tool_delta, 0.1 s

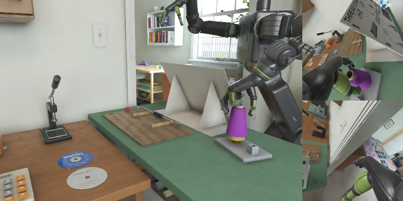R 121 -108 1416, 0 100 0, -100 0 9, 96, tips 15 -12 123, 21 106 124, 4 106 125, -13 107 122, -28 104 102. L 301 230 759, 0 100 -1, 92 0 -40, 63, tips 15 -8 125, 23 -85 125, 6 -86 126, -10 -41 63, -21 -40 57. Base. Camera 361, 0 24 97, 100 1 0

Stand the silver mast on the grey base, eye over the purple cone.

R500500500 L499500480499501494500t500500500i500499500m500499500r500500502l500500501 B500500500
